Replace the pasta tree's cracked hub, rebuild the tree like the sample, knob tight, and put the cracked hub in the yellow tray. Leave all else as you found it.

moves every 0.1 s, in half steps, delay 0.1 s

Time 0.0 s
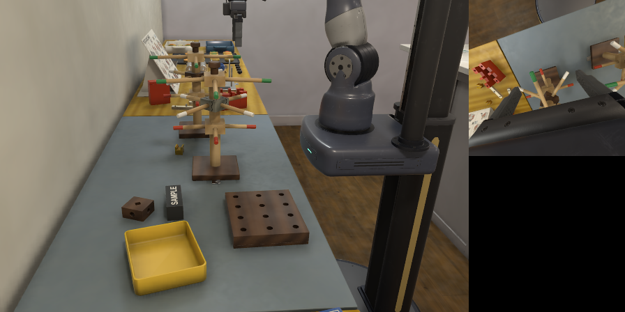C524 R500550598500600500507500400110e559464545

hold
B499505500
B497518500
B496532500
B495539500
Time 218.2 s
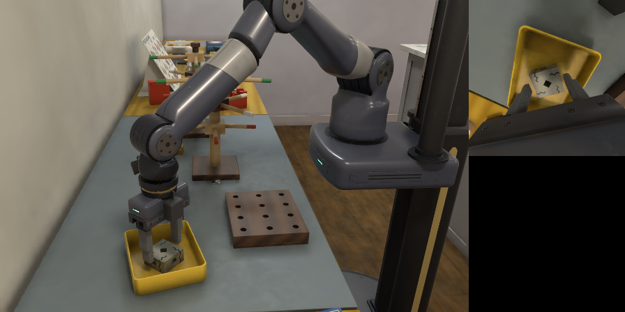C524 R464619420499600501558500581065e517512462

R501420502
R501422502
R501434502
R501452502
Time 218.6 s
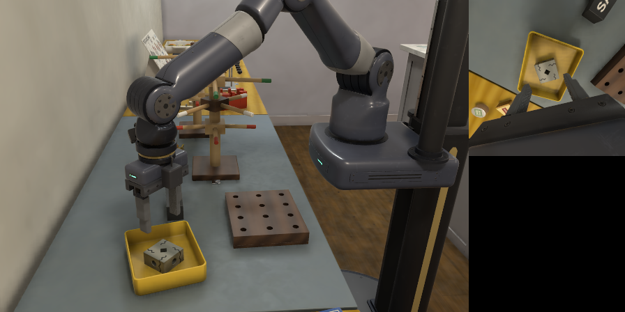C524 R464603420499600501558500581065e521503465

R503474500
hold
hold
hold
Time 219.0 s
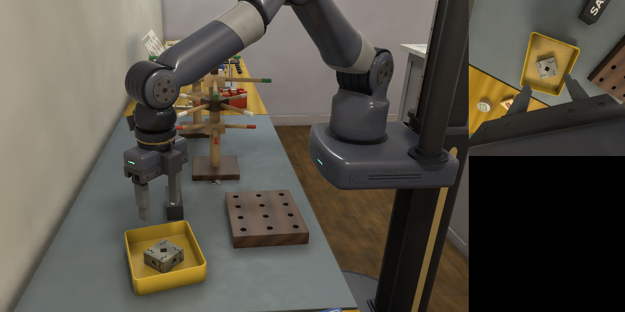C524 R464598419499600501558500581065e522500466

hold
hold
hold
hold
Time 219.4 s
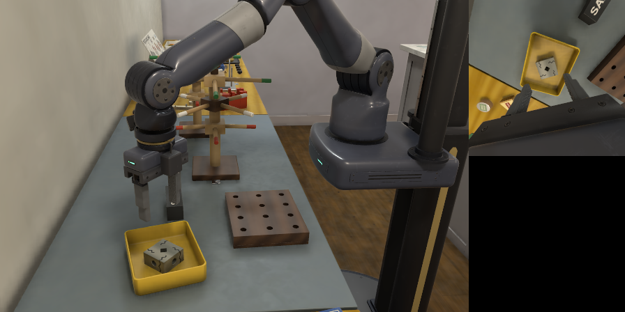C524 R464598419499600501558500581065e522500466

hold
hold
hold
hold
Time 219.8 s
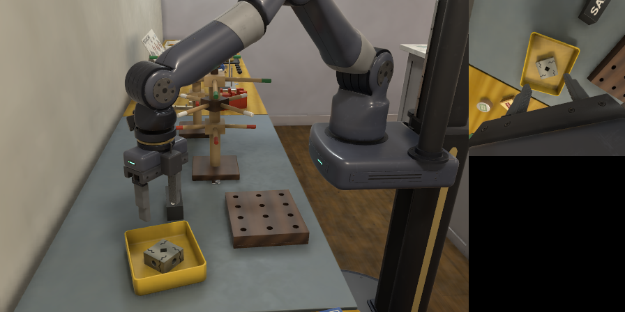C524 R464598419499600501558500581065e522500466

done
